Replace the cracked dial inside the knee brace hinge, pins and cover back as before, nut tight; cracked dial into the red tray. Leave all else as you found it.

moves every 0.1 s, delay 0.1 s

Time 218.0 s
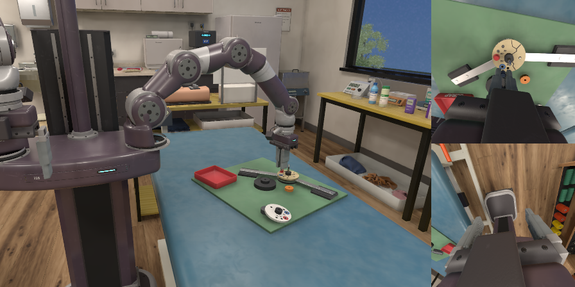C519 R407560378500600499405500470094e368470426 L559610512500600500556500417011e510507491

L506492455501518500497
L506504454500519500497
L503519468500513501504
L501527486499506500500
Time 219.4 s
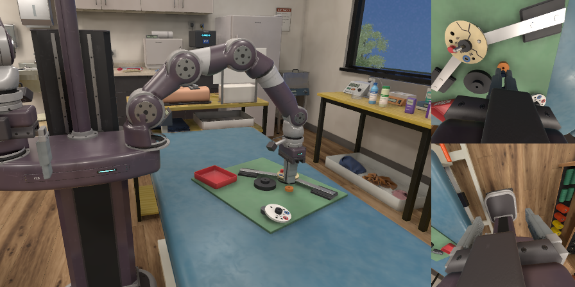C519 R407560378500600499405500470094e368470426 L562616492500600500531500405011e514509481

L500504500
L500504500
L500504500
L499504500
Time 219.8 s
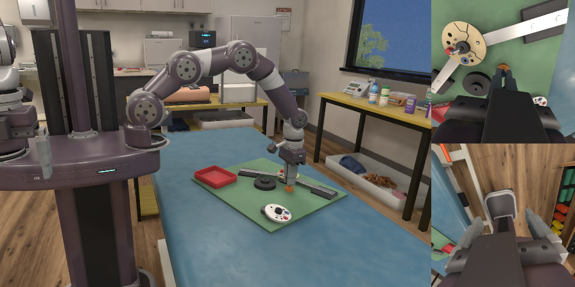C519 R407560378500600499405500470094e368470426 L563618492500600500531500405011e515510481

L499504500
L499505500
L499499500
hold
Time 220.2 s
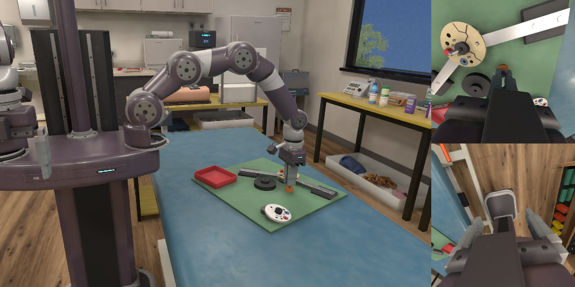C519 R407560378500600499405500470094e368470426 L563619492501600500531500405011e515511481

hold
hold
hold
hold
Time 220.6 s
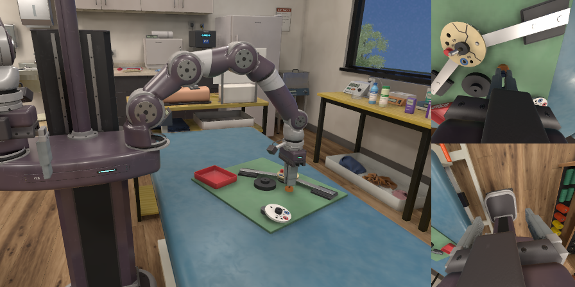C519 R407560378500600499405500470094e368470426 L563619492500600500531500405011e515511481

L498499500
L498498500
hold
hold
L499499499
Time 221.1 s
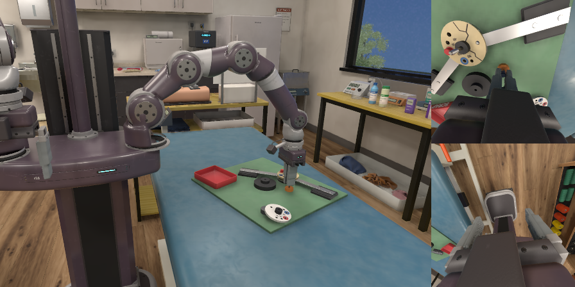C519 R407560378500600499405500470094e368470426 L562618492500600500531500405011e515510481

hold
hold
L499500500
L499502500
L499503500
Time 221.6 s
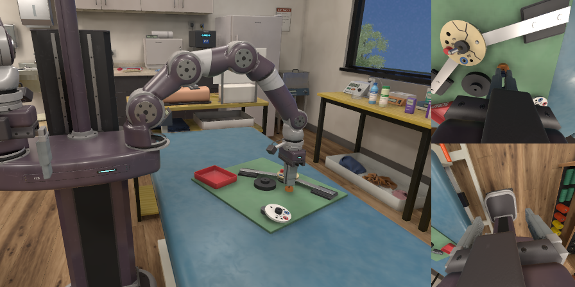C519 R407560378500600499405500470094e368470426 L562619492500600500531500405011e515510481

L500504500
L500504500
L499503500501500500500
hold
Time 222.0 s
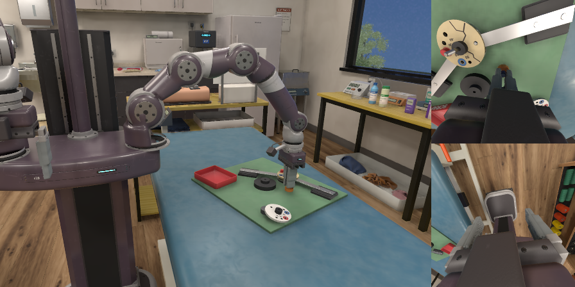C519 R407560378500600499405500470094e368470426 L562621492500600500531500405011e516512481

hold
hold
L500499500500500500512
hold
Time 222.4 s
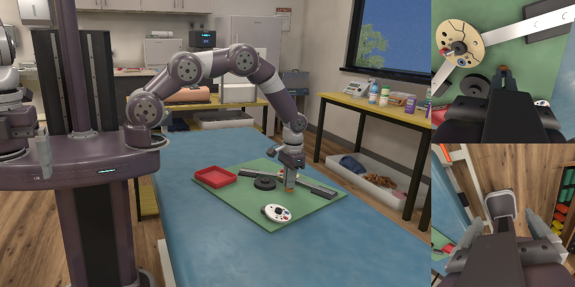C519 R407560378500600499405500470094e368470426 L562621492500600501531501405011e516512481

hold
hold
L499498500
L499493500
L498486500
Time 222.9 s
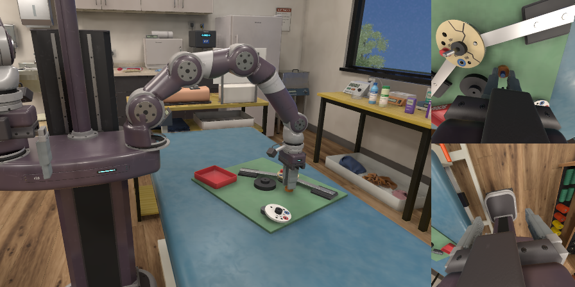C519 R407560378500600499405500470094e368470426 L562621492500600501531501405023e516512481

L498474502500503500500
L498466506500508500500
L499470516500519500500
L498481526500530500500
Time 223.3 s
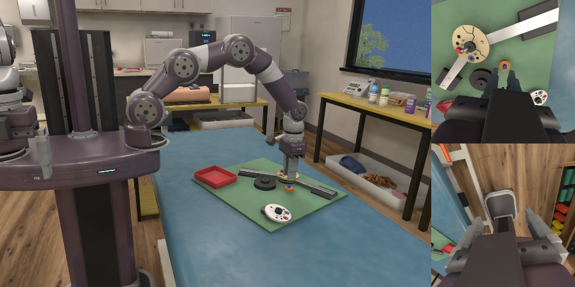C519 R407560378500600499405500470094e368470426 L562610494500600501523501403023e513506481

L499491532500536500500
L499497533500538500500
L498499532501539501500
L498499531501538500500
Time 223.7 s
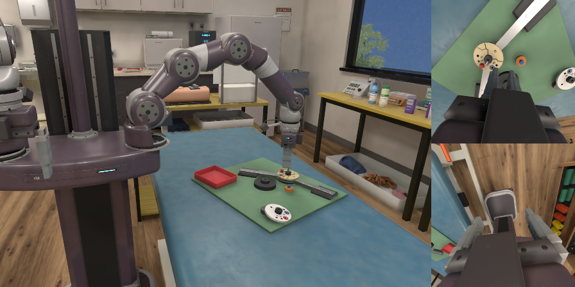C519 R407560378500600499405500470094e368470426 L562607507500600500471500404023e511505487

L499499529501535500500
L499499526501530500500
L498499519501522500500
L499499511500514500500
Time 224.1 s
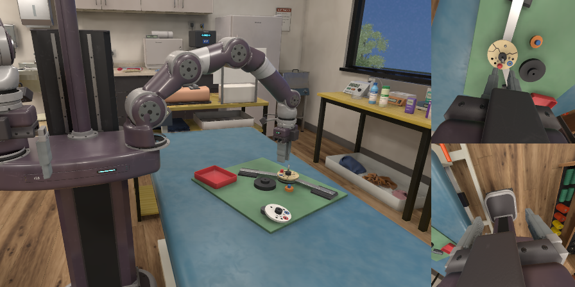C519 R407560378500600499405500470094e368470426 L561607519500600500431500428023e510508494

L499499505500507500500
hold
L499499500
hold
L500500499
L500505499500498499500
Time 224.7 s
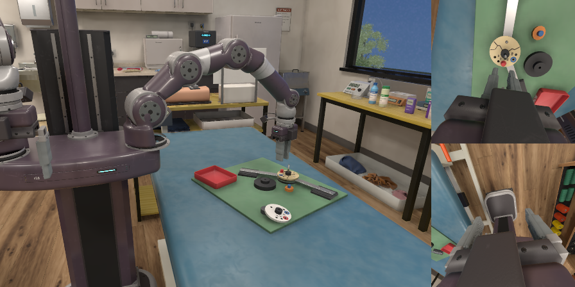C519 R407560378500600499405500470094e368470426 L561607521500600500424500435023e510509496

L499511499500497499500
L499520500
L500525500
L499522500
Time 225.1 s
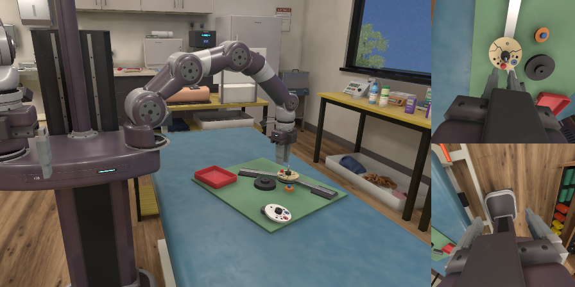C519 R407560378500600499405500470094e368470426 L561612521500600500426500433023e511512496

L499514499
L499506499
hold
hold
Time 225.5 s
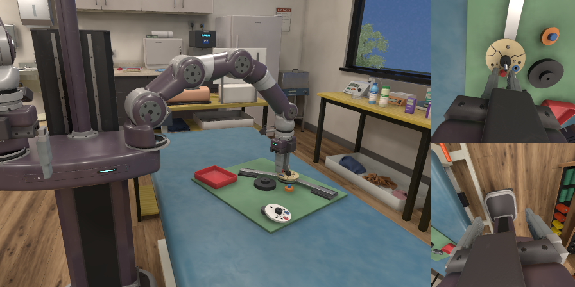C519 R407560378500600499405500470094e368470426 L561619520500600500426500433023e513516497

L499499500500499500485
hold
hold
hold
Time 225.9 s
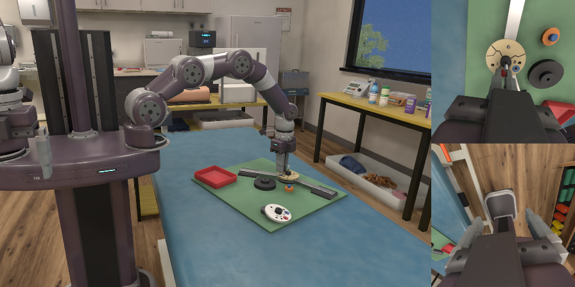C519 R407560378500600499405500470094e368470426 L561619521500600500427500432010e513516497

hold
L500499500500501500497
hold
hold
hold
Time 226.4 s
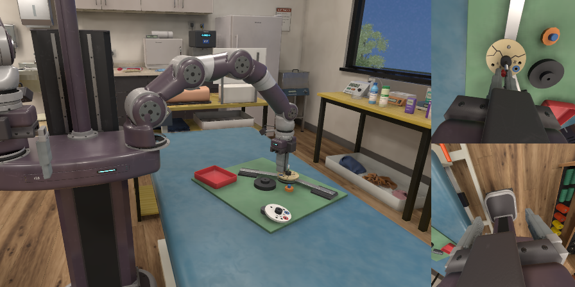C519 R407560378500600499405500470094e368470426 L561619521500600500426500433010e513516497

L499492499
L499484499
L498473499500499500500
L494467496500498500500
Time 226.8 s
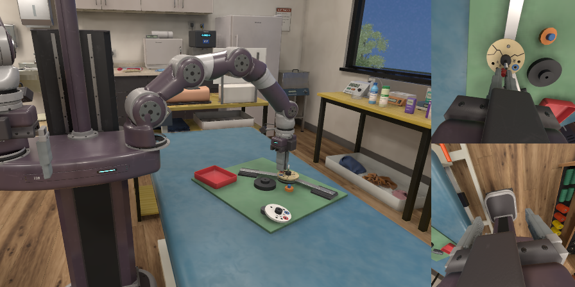C519 R407560378500600499405500470094e368470426 L561616521500600500426500433010e512514497

L483471485500493500500
L472480472500487500500
L464490464500484501500
L461499463500483501500
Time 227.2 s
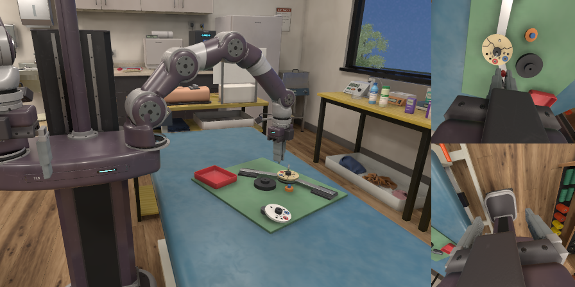C519 R407560378500600499405500470094e368470426 L555605515501600500433501426010e506502492

L470512471500486501500
L481521482499491500500
L491521492
L496514497
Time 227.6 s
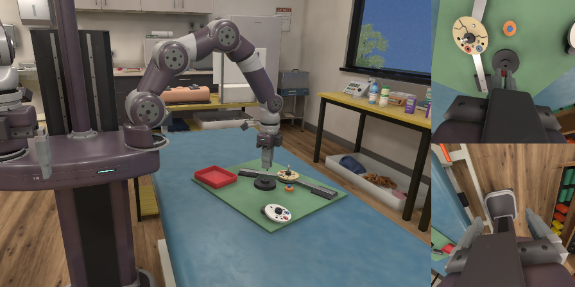C519 R407560378500600499405500470094e368470426 L543609503500600501449501414010e502497486

L498506499
L499501499500500500500
hold
hold
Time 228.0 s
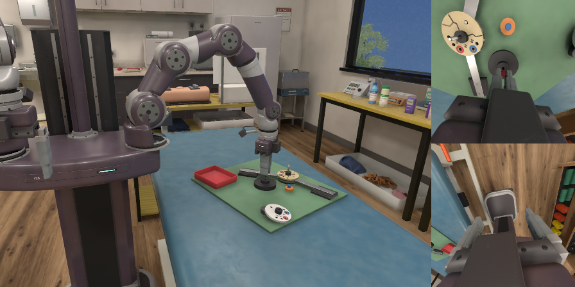C519 R407560378500600499405500470094e368470426 L543613502500600500449500414010e504499487

hold
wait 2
L499501500
L499503500
L500505501
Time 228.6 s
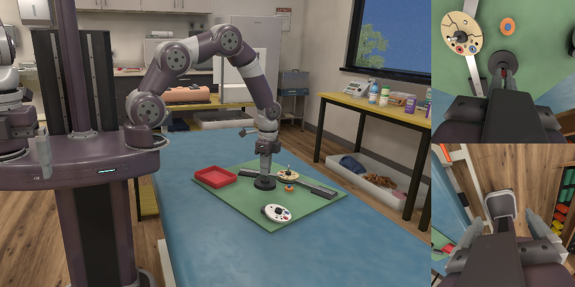C519 R407560378500600499405500470094e368470426 L543614502500600500449500414010e504499487

L500505501
L499504500
L499503499
L499504499
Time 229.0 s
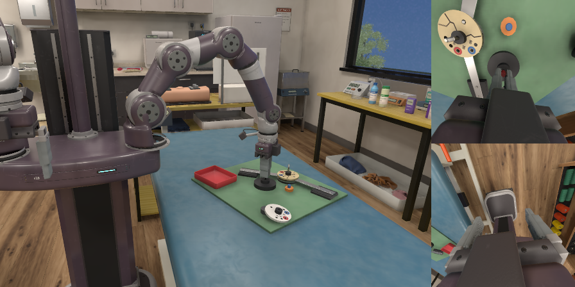C519 R407560378500600499405500470094e368470426 L543616502500600500449500414010e505501487

L500504500
L500504500
L499503500
hold
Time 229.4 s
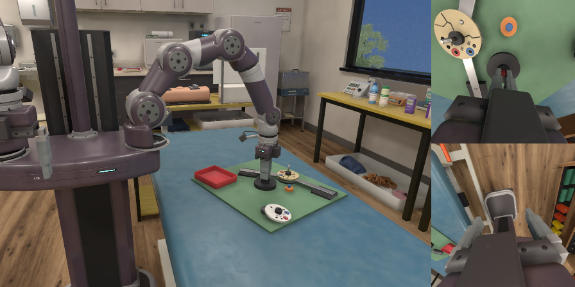C519 R407560378500600499405500470094e368470426 L543618502500600500449500414010e506502487

hold
L499499500500500500513
hold
hold
hold
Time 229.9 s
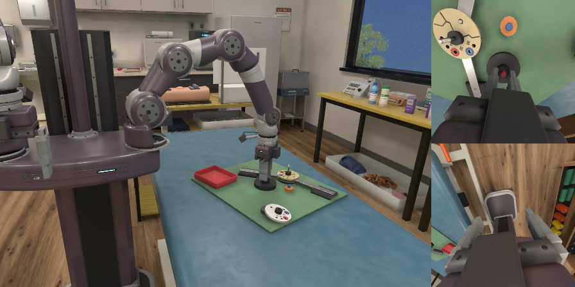C519 R407560378500600499405500470094e368470426 L543618502500600500449500414023e506502488

hold
L499493500
L500486500500499500500
L505475503500496500500
L513469507500492500508
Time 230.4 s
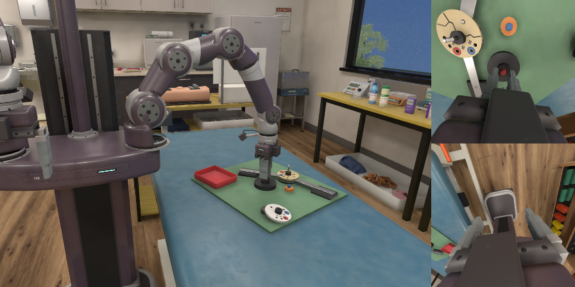C519 R407560378500600499405500470094e368470426 L543616502500600500450500414023e505501487

L527476514500484500500
L539488520500476500507
L542497523500474500500
L538499521500476500500
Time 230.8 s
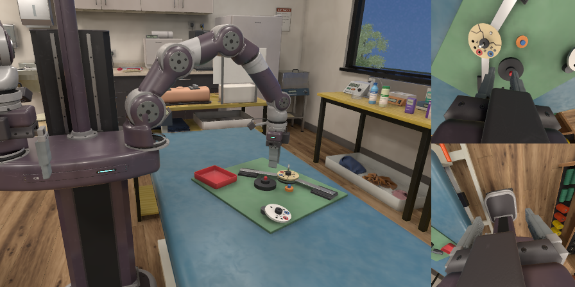C519 R407560378500600499405500470094e368470426 L553606508500600500470500405036e506501489

L527499515500483500500
L516499509500489499500
L507499504
L502499501500498499503
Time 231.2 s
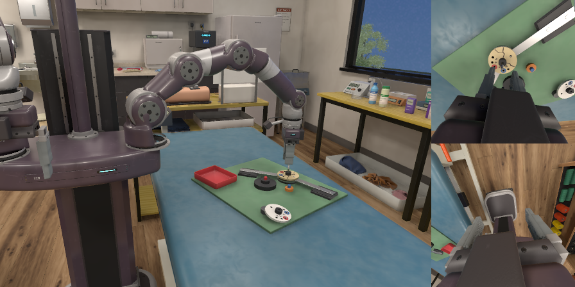C519 R407560378500600499405500470094e368470426 L565607515499600500496500400036e512510492

hold
hold
hold
hold
L500505500
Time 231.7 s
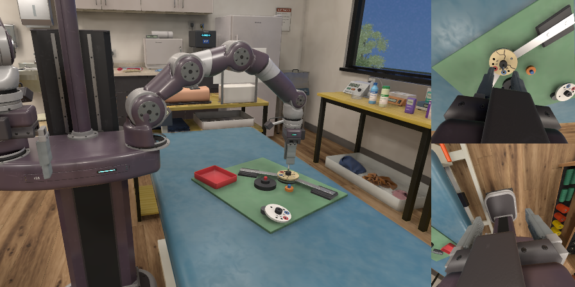C519 R407560378500600499405500470094e368470426 L566607515500600500498500400039e513510492

L500512500
L500521499
L500526499
L499523500
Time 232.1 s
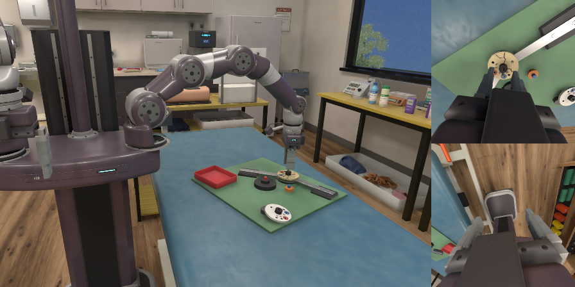C519 R407560378500600499405500470094e368470426 L566613515500600500497500400039e514513493

L499515500
L499506500
hold
hold
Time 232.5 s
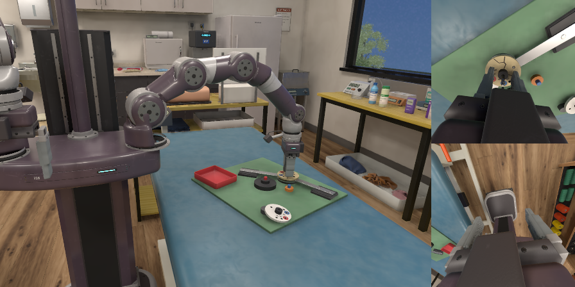C519 R407560378500600499405500470094e368470426 L566619515500600500497500400039e516518493

L499499500500500500476
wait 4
L499499499500500500492
hold
hold
L500499500
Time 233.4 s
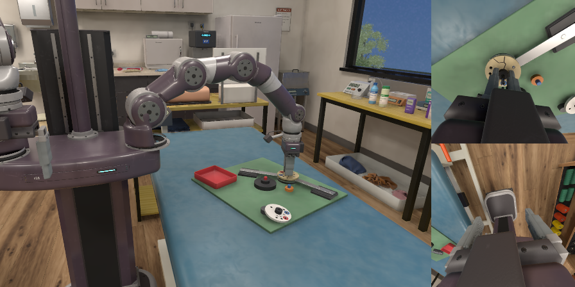C519 R407560378500600499405500470094e368470426 L566619515500600500497500400021e516518493

hold
hold
L499499500501501500500
L499499500501502500500
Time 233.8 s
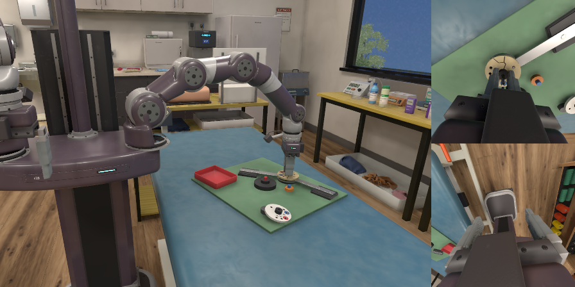C519 R407560378500600499405500470094e368470426 L566619515500600500497500400021e516518493

L499499500500504500500
L499499500500505500500
L499499500500505500500
L499499499500504500500
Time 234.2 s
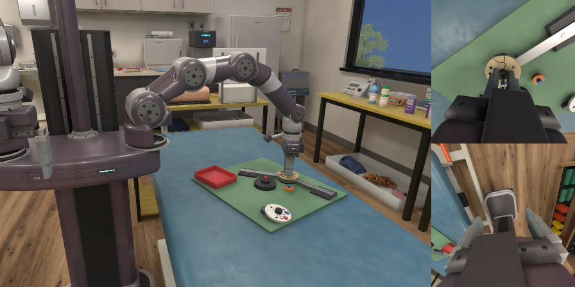C519 R407560378500600499405500470094e368470426 L566619515500600500492500400021e516518493

hold
hold
L499493500
L499486500
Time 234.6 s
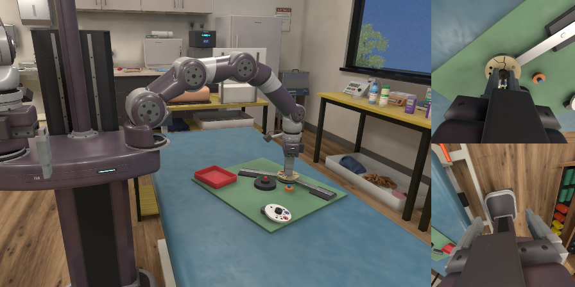C519 R407560378500600499405500470094e368470426 L566619515500600500490500401021e516518493

L499479500
L499476499
L499475499
L497476499500499500500
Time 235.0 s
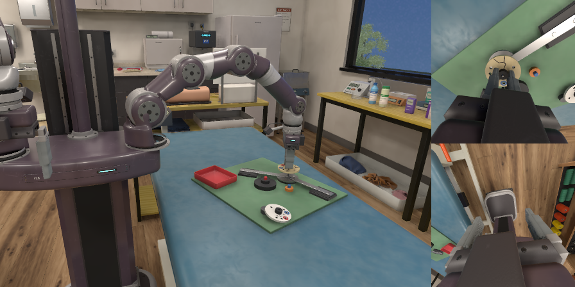C519 R407560378500600499405500470094e368470426 L566611515500600500489500401021e514513493

L488478500500497500500
L475483499500495500500
L460493499500492500500
L448503498500489500500
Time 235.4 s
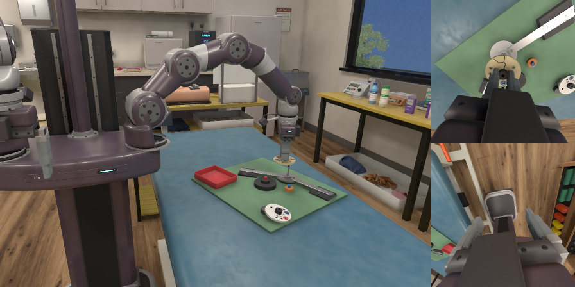C519 R407560378500600499405500470094e368470426 L560603515501600501495501400021e509505492

L443508498499488500500
L442509498499487501500
L442509498500487501500
L442509498500488501500
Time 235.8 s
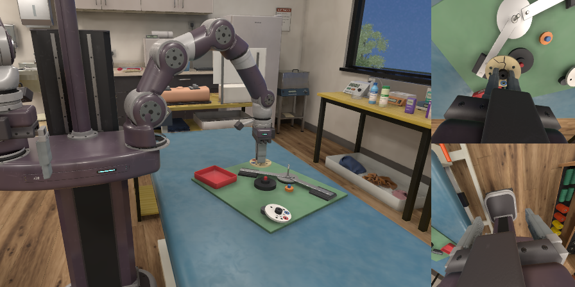C519 R407560378500600499405500470094e368470426 L536606513501600500512500401021e498495492

L443509498500488501500
L443509499500488501500
L446509499500488501500
L451508498500489501500
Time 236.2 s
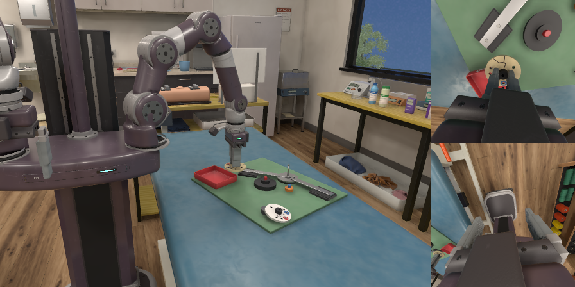C519 R407560378500600499405500470094e368470426 L513610512501600500529500404021e488490493

L463505498500492501500
L476503499500496501500
L488501500500498501500
hold
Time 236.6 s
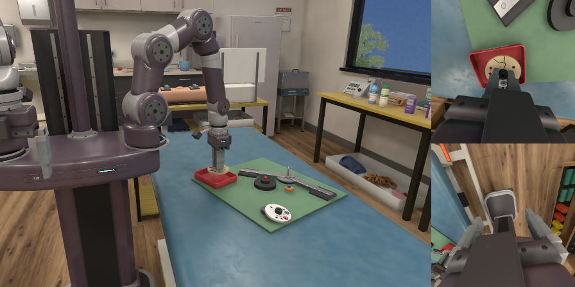C519 R407560378500600499405500470094e368470426 L500612512500600500538500408021e482489495

hold
hold
L497504501
L494509501
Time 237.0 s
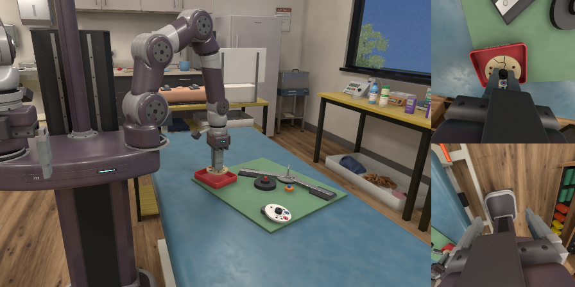C519 R407560378500600499405500470094e368470426 L500612512500600500539500408021e482489496

L495516501
L497520501
L498517500
L499511500
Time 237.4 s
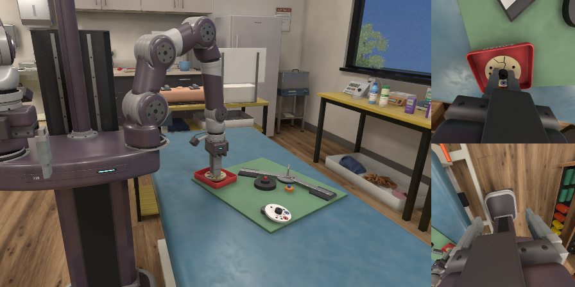C519 R407560378500600499405500470094e368470426 L498620512499600499539500408021e484494499

L500504500501500499500
hold
L499500499
hold
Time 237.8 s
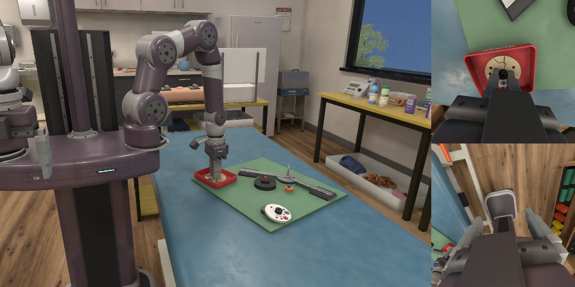C519 R407560378500600499405500470094e368470426 L498622512500600500539500408021e486496500

L499500499500500500517
hold
hold
hold
hold
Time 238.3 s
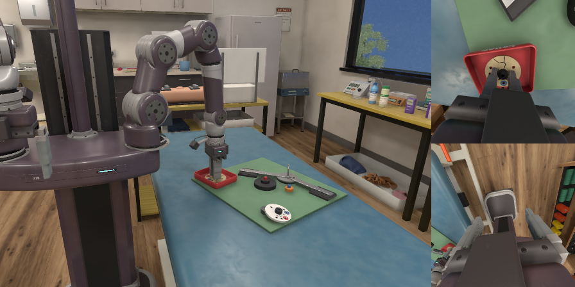C519 R407560378500600499405500470094e368470426 L498622512500600500539500408037e486496500

hold
L499498500
L499493500
L501486498500499500500
L506477491500496500500
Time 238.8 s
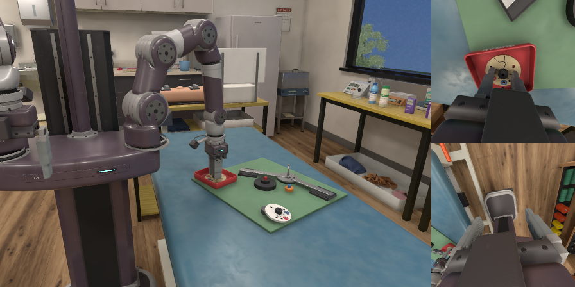C519 R407560378500600499405500470094e368470426 L498620512500600500539500408038e485495500

L514473481500492500500
L523481468500486500500
L531492460499482500503
L534499455499480500500
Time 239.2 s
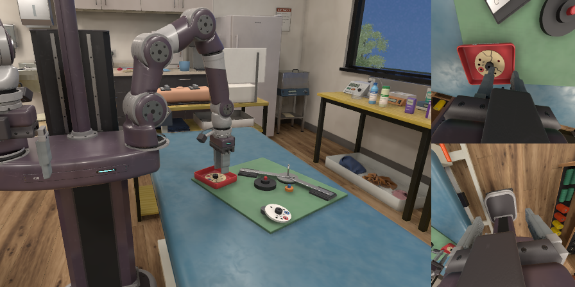C519 R407560378500600499405500470094e368470426 L505612503500600501552501415038e485489491

L534500454499479500500
L534500454499479499500
L534499454499479499500
L534500454498479499500
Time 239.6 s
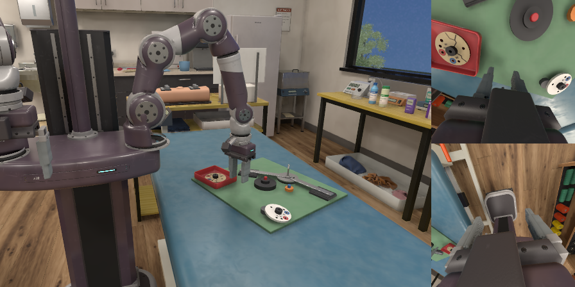C519 R407560378500600499405500470094e368470426 L520612485499600501575501434041e493490479

L534500454498479499500
L534500454499479499503
L534499454499480499500
L532499457499481499500
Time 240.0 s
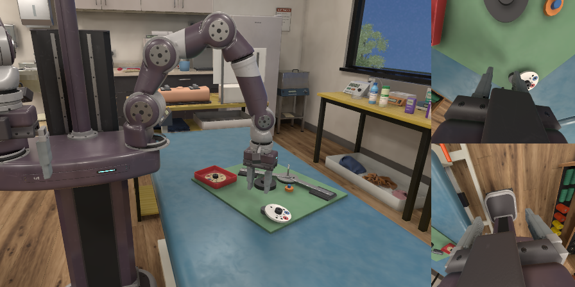C519 R407560378500600499405500470094e368470426 L535612467499600501591501459044e500493467

L528499462498483499500
L521499472498487499500
L513499482499492499500
L506499491499496500500
